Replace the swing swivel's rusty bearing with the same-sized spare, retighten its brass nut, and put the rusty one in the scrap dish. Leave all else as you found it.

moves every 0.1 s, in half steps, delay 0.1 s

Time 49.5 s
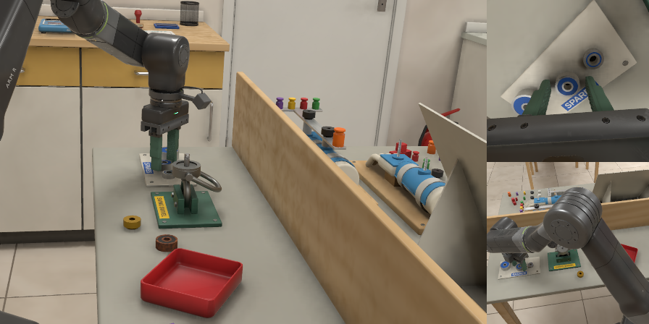C519 R467620579500600500458500409050e426513512

hold
R500500498
R498500498500500500460
R498498498500500500490
R500498498500500500490
R500498498500500500490
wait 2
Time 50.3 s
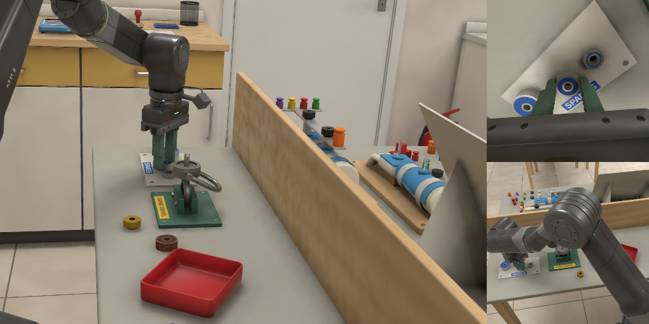C519 R467620580500600500458500409034e426513512

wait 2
R500476498
R500450496
R504426482
R512414461
R520422436
R524440415
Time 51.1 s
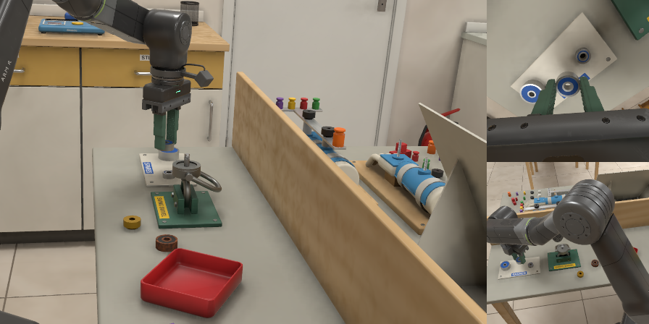C519 R468606575500600500458500409034e424506505

R529456405
R531462403
R529462401
R529462401
R529468405
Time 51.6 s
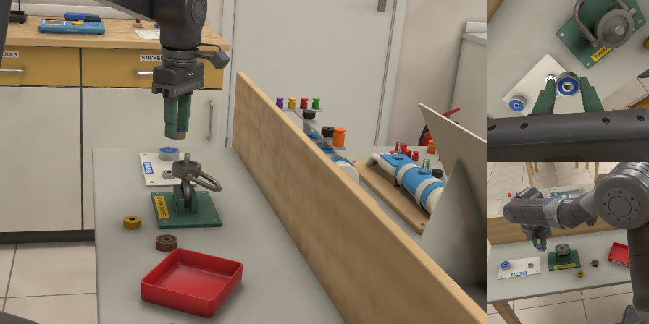C519 R476593550500600500458500409034e423495485

R528478413
R518496436
R510512461
R504512482
hold
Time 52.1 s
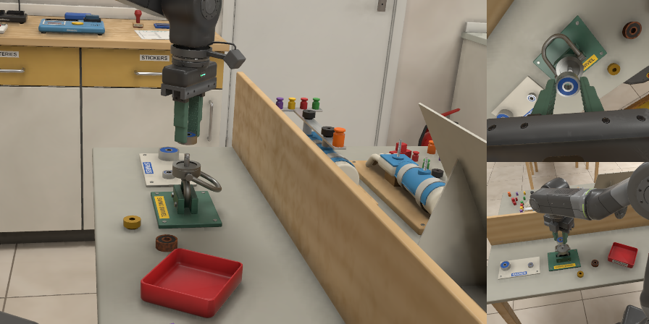C519 R482590531500600500458500409034e422490474

hold
hold
hold
R498508500
R498518500
R498518500
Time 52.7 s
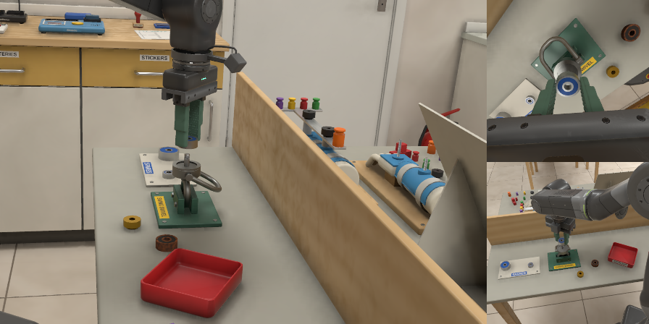C519 R483591530500600500458500409034e422491474

R498516498
R498520498
R498522498
R498520498
R500516500
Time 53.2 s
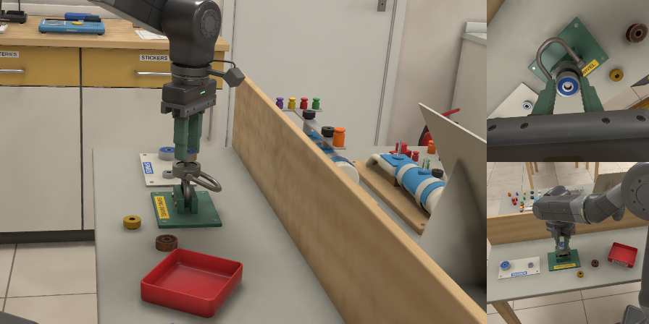C519 R482597530500600500458500409034e424492476

R500510500
R498504498
R498502498
hold
hold
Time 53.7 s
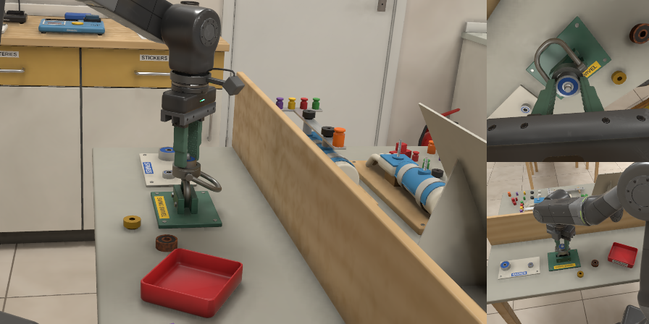C519 R482600530500600500458500409034e425492477

R500500498500500500516
hold
hold
R498500500
hold
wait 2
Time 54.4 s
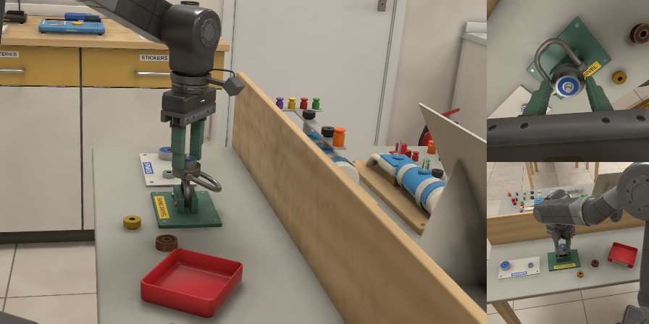C519 R482600530500600500458500409050e425492477

hold
R498478498500500500495
R495456494
R482440480500492500500
R464440463500480500500
R447472445500472500500
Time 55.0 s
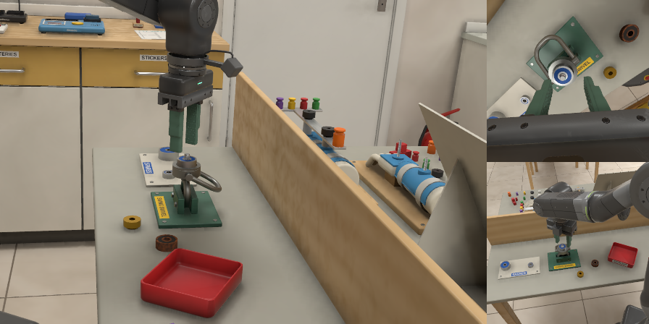C519 R480591528500600500462500408045e421490473

R436512434500466500500
R436542434500464500500
R442556441500464500500
R460570458500464500500
R476578476500466500500
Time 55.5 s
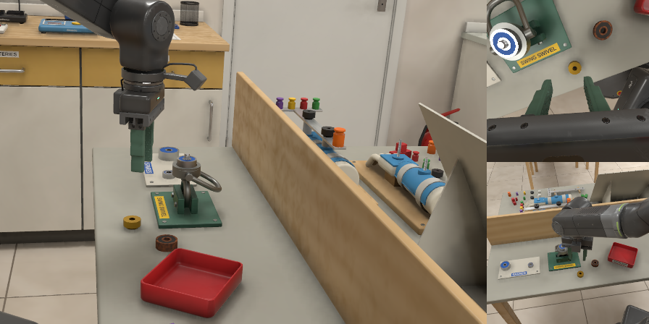C519 R464598511500600500494500400045e411485459

R489566489500470500500
R496546496500478500500
R500522498500488500500
R500506500
hold
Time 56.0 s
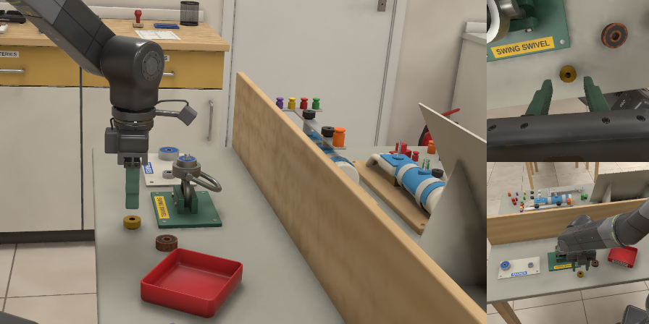C519 R462611509500600500515500401045e414487465

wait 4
R500500500
hold
hold
R500498500
hold
R500510500
R500528498
R500540498
R498540498
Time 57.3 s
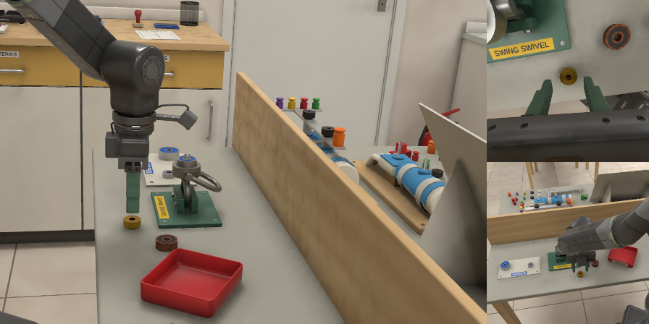C519 R462614509500600500515500401045e416488467

R498534498
R498522498
R500512500
hold
hold
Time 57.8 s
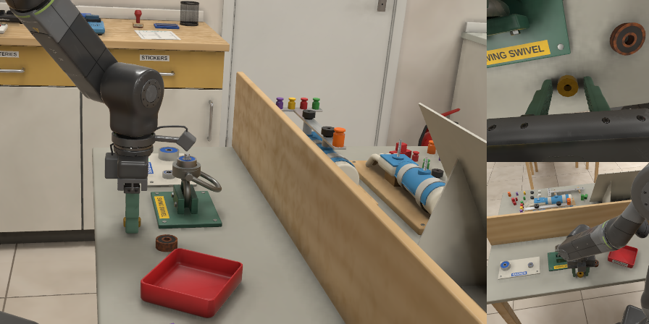C519 R462622509500600500514500401045e420490473

R498498498500500500460
R498498498500500500460
R500498498500500500460
R500500500500500500460
hold
hold
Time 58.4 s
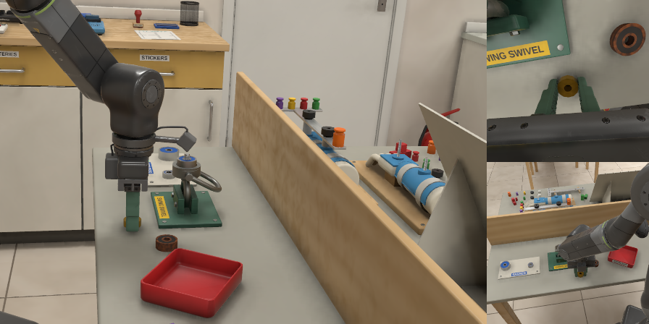C519 R462622509500600500514500401028e420490473

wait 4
R500480498
R500456500500498500500
R502430502500490500500
R507414509500482500500
R522412524500472500500
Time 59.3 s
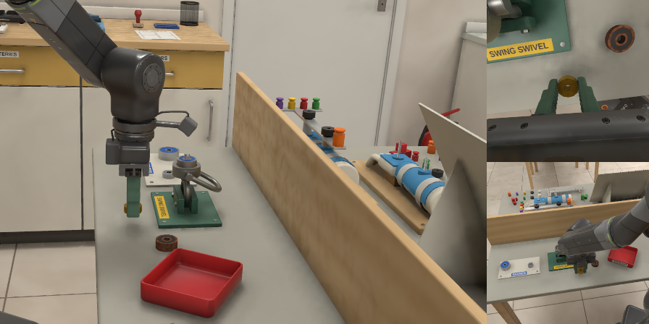C519 R463614510500600500518500402028e416488467

R538420539500466500500
R549434550500464500500
R556446557500464500500
R558458561500464500500
R553468555500466500500
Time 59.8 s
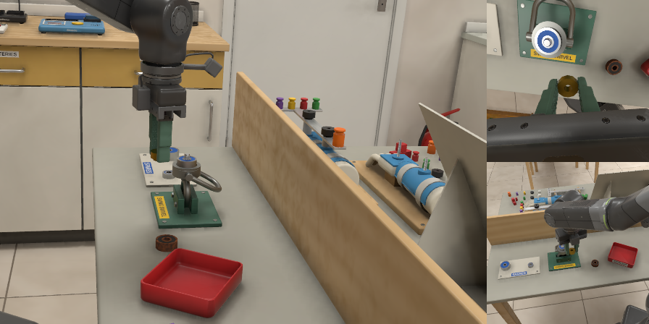C519 R473593521500600500547500412028e416487466

R538490541500470500500
R522508524500478498500
R509510509502488498500
R500502502502496500500
R498498498
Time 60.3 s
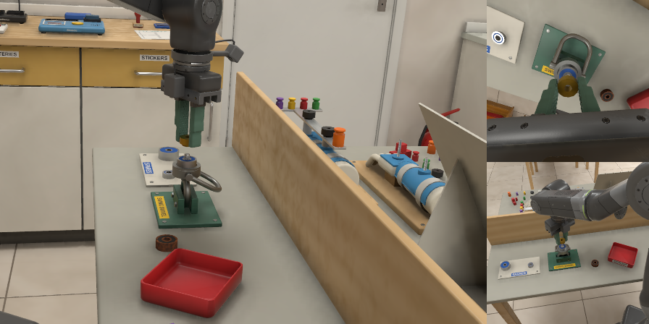C519 R483591530500600500567500425028e422491474

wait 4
R498498498
hold
hold
R498508498
R498518498
R498520498
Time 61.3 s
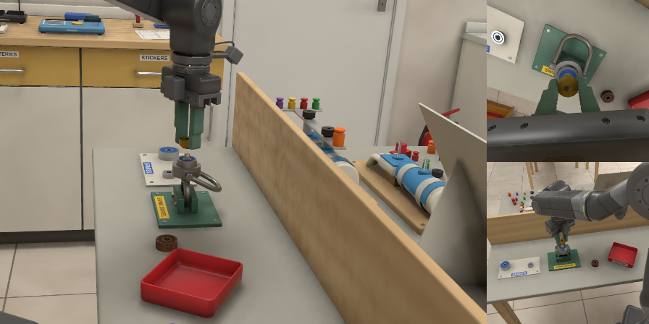C519 R483593530500600500567500426028e423491474

R498514498
R498508498
R498506500500508500500
R498504500500546500500
R498502500500588500500
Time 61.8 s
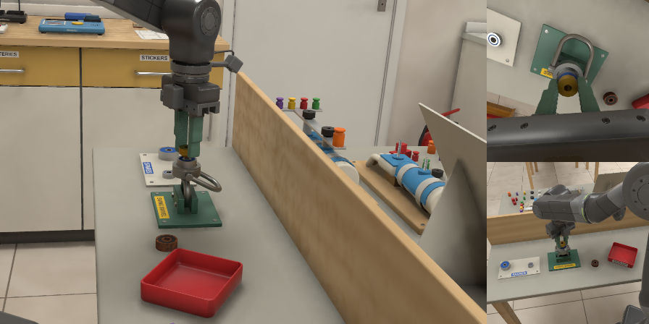C519 R482596530500600500561500421027e423491475

R498502498500606500500
R498502498500610500500
R498502498500612500500
R498502498500612500500
R498502500500612500500
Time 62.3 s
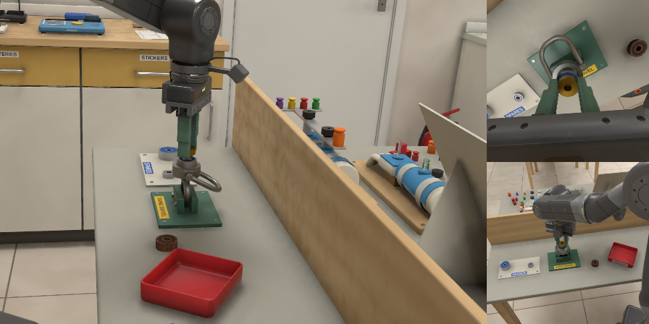C519 R482596530500600500467500406027e423491475

R498502500500612500500
R498502500500610500500
R498502498500610500500
R498502498500612500500
R498502498500612500500
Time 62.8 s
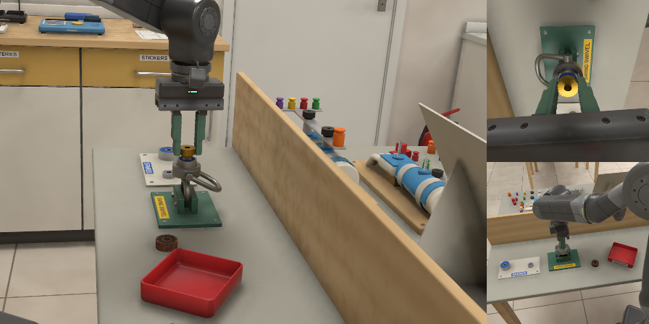C519 R482596530500600500402500481027e423491475

R498502498500612500500
R498502500500612500500
R498502500500610500500
R498500500500610500500
R498500498500612500500
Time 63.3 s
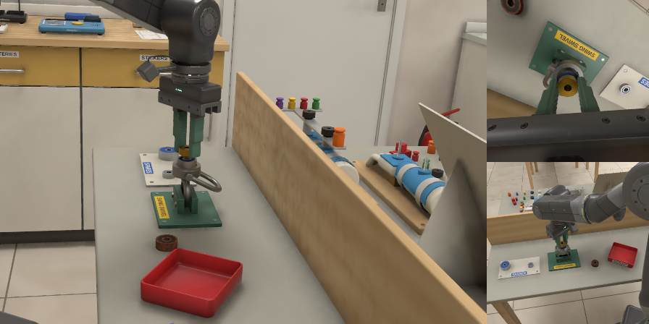C519 R482596530500600500434500575027e423491475

R498500498500612500500
R498500498500610500500
R498500498500608500500
R498500500500610500500
R498498500500610500500
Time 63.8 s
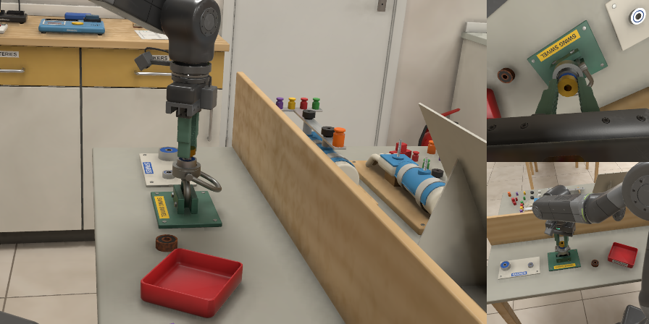C519 R482596530500600500533500594027e423491475

R498498500500610500500
R498498498500610500500
R498498498500610500500
R498498498500610500500
R498498500500610500500
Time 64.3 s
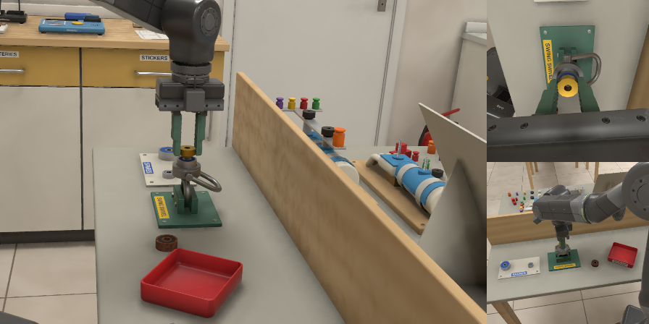C519 R482596530500600500598500519027e424491475

R498498500500602500513
R498498500500562500500
R498498500500522500500
hold
hold
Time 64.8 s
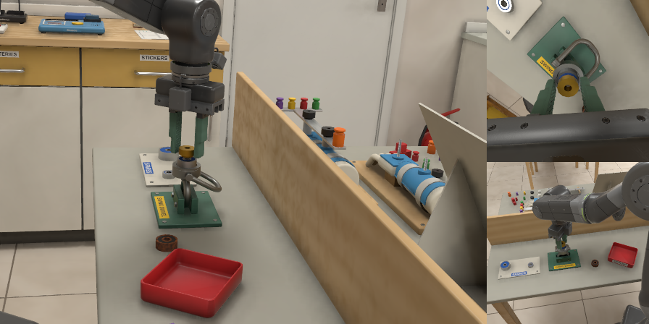C519 R482596530500600500592500460040e424491475

R500498498
hold
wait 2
R498498498500454500500
R498500498500406500500
R498500498500390500500
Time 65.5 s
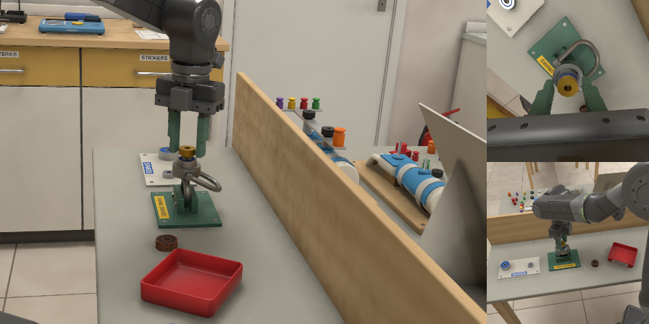C519 R482596530500600500596500474040e424491475

R498498498500390500500
R500498498500390500500
R500500500500390500500
R500500500500390500500
R498498498500390500500
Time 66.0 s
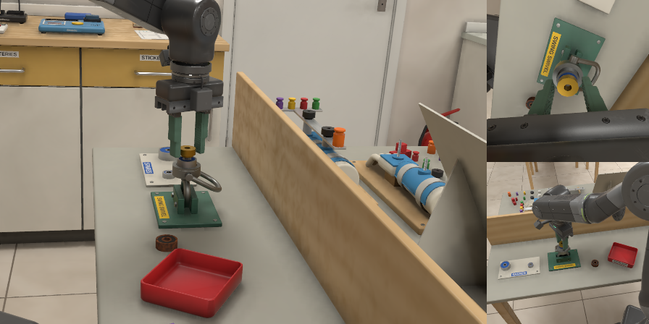C519 R483596530500600500571500570040e424491476

R498498498500390500500
R498498498500390500500
R498500498500392500500
R500500498500392502500
R500498500500390502500
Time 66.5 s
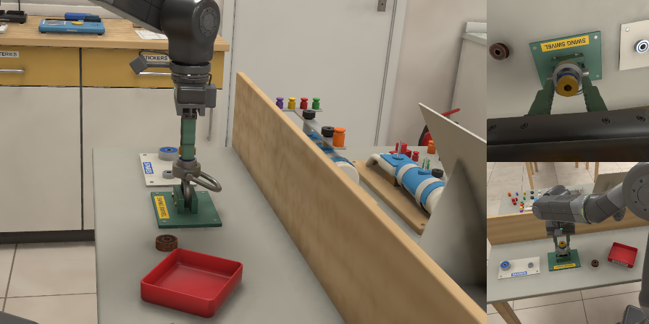C519 R482596530500600500475500597040e423491475

R498498500500390500500
R498498498500390500500
R498500498500390500500
R500500498500390500500
R498498498500390500500
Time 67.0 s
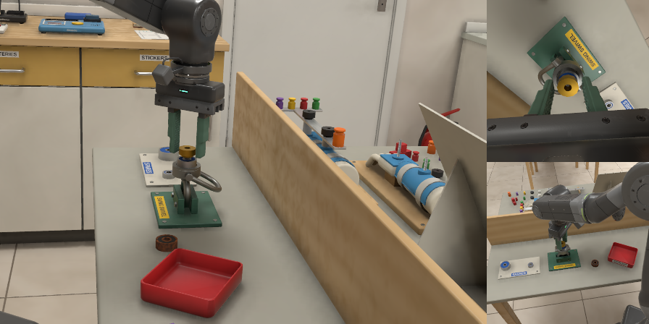C519 R482596530500600500404500527040e424491476

R498498500502390500500
R498500500502390500500
R500500498500390500500
R500498498500390500500
R498498498500390500500
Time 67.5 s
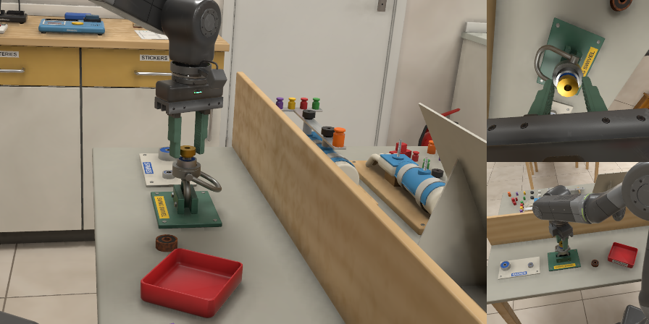C519 R482596530500600500429500430040e424491476

R498498498500390500500
R498500500500390500500
R500500500502398500500
R500498498502438500500
R498498498500478500500
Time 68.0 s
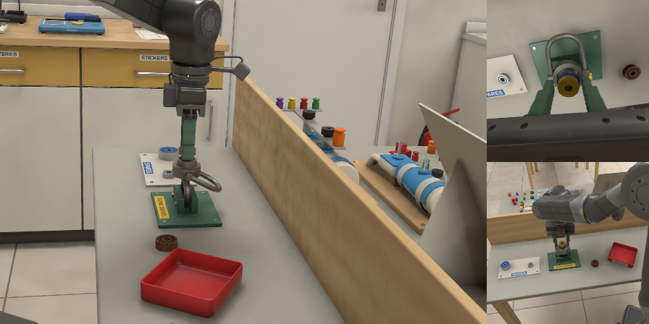C519 R482596530500600500523500403040e424491476

hold
R498498498500500498460
R500498498
hold
hold
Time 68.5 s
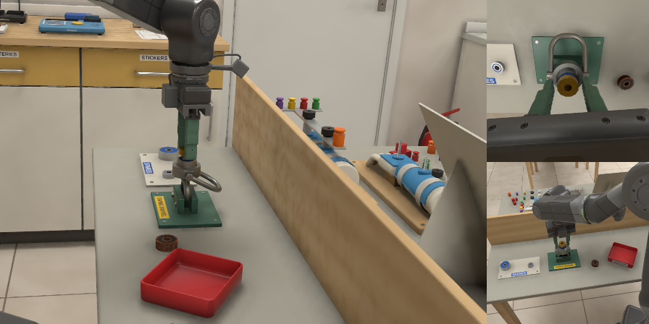C519 R482596530500600500532500405040e423491475

hold
hold
R498498498500508500500
R498498498500546500500
R498500498500588500500
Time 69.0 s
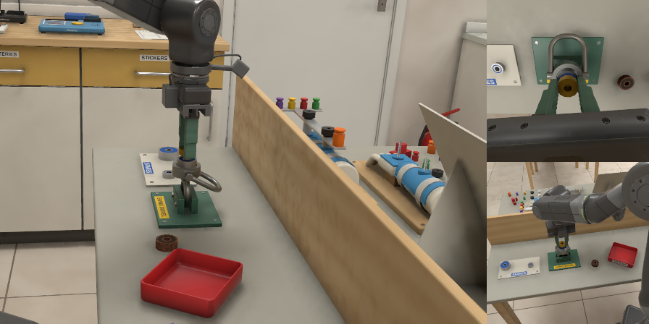C519 R482596530500600500530500405027e424491475

R498500498500606500500
R498500500500610500500
R498500500500610500500
R498500500500610500500
R498500500500610500500
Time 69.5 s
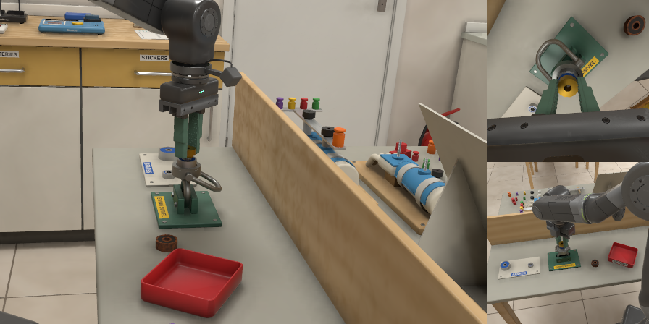C519 R482596530500600500440500420027e424491476

R498500500500610500500
R498500500500610500500
R498500500500610500500
R498500500500610500500
R498500500500610500500
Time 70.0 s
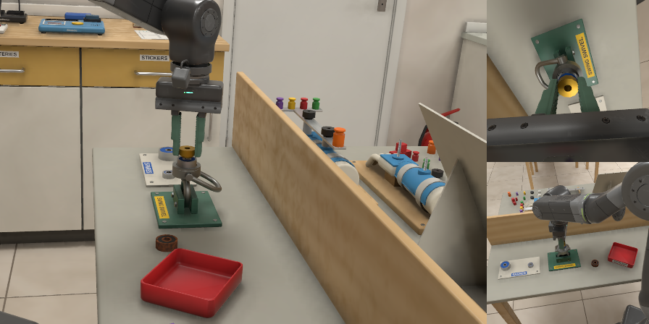C519 R482596530500600500401500512027e424491476

R500500500500610500500
R500500500500610500500
R500500500500610500500
R498500500500610500500
R498500500500610500500
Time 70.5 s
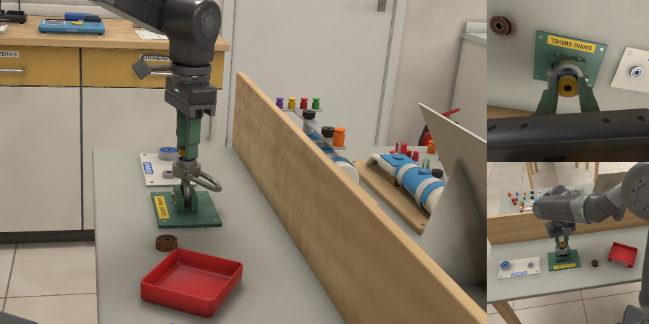C519 R482596530500600500461500592027e424491476

R498500500500610500500
R500500498500610500500
R500500498500610500500
R500500498500610500500
R498500500500610500500
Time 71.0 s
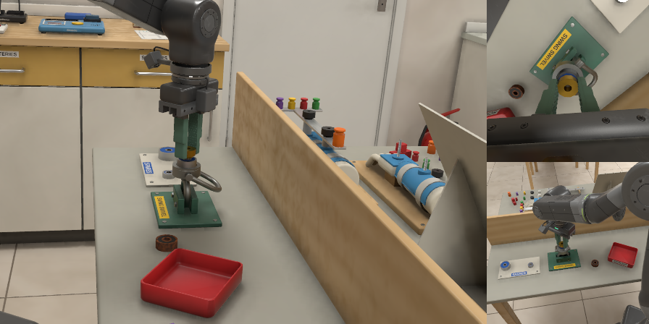C519 R482596530500600500560500580027e424491475

R498500500500610500500
R498500498500610500500
R498500498500610500500
R498500498500602500513
R498498498500564500500
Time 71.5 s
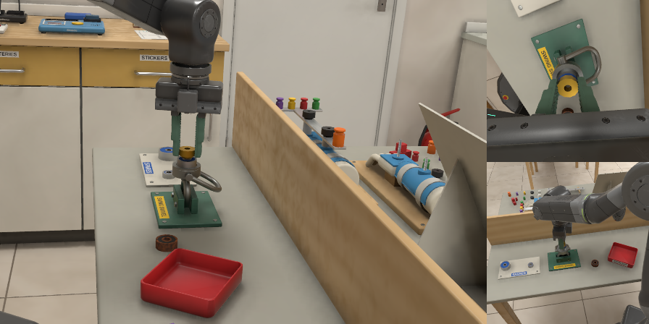C519 R482596530500600500599500488027e424491475

hold
R500498500500504500500
R500500500
hold
hold
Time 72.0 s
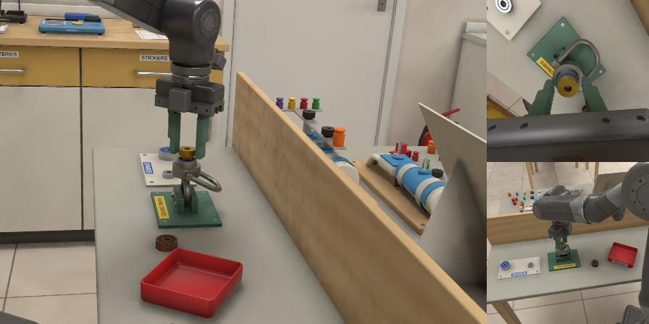C519 R483597530500600500592500460040e424491476

hold
R498498498500454500500
R498498498500406500500
R498498498500390500500
R500498498500390500500
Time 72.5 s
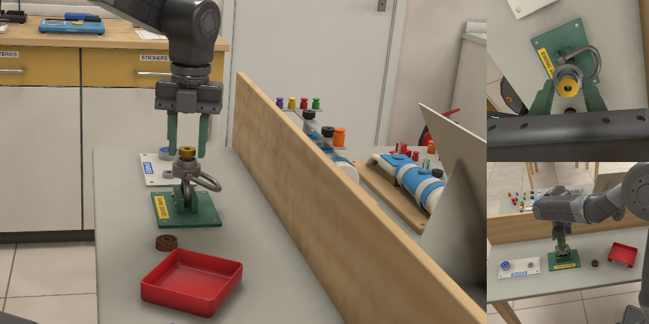C519 R482597530500600500600500505040e424491476

R500498498500390500500
R498498500500390500500
R498498500500390500500
R498498498500390500500
R500500498500390500500
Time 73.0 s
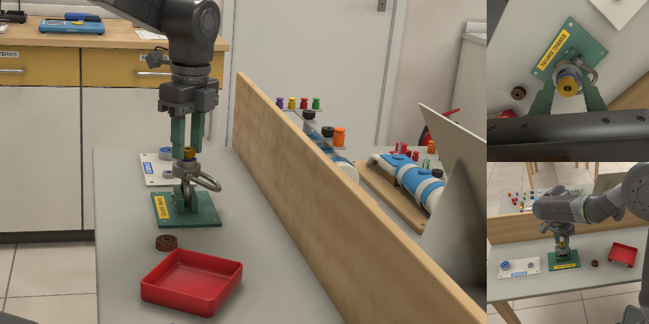C519 R482596530500600500546500589040e424491476

R500500498500392500500
R500498500500392500500
R498498500500390500500
R498498498500390500500
R498498498500390500500
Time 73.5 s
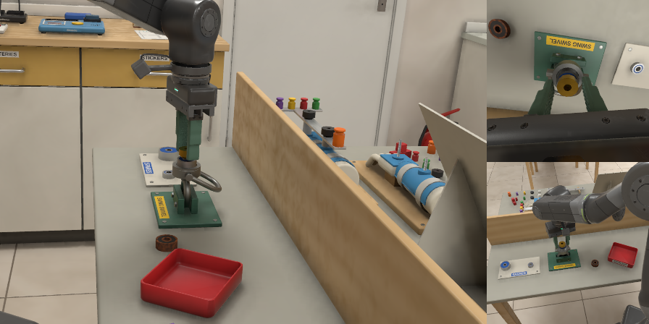C519 R482596530500600500447500584040e424491476

R498498498500390500500
R498498498500390500500
R500498498500390500500
R500500500500390500500
R498500500500390500500
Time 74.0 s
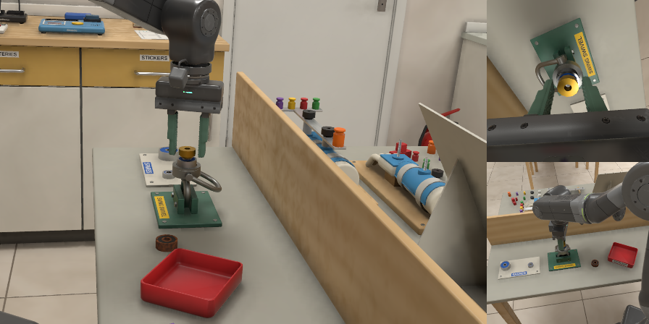C519 R483596530500600500400500496040e424491475

R498498498500390500500
R498498498500390500500
R500498498500390500500
R500498498500390500500
R498498498502398500500
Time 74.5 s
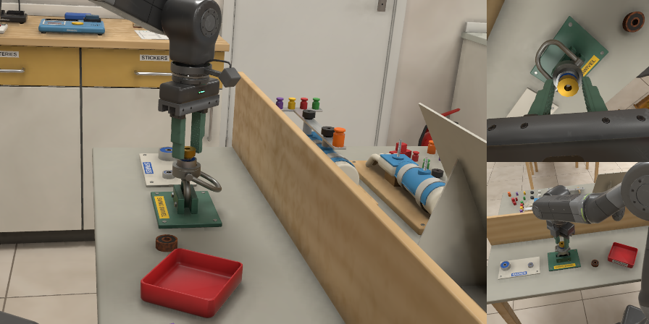C519 R483596530500600500454499411040e424491476

R498498500502436500500
hold
hold
R498500498500500500460
hold
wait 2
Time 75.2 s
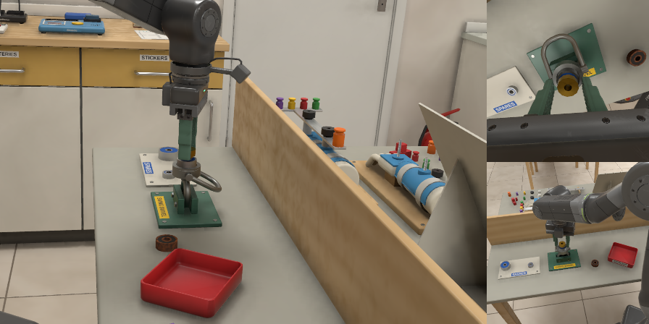C519 R482596530500600500491500400040e424491475

hold
hold
hold
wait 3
R500498498500508500500
R500498498500546500500
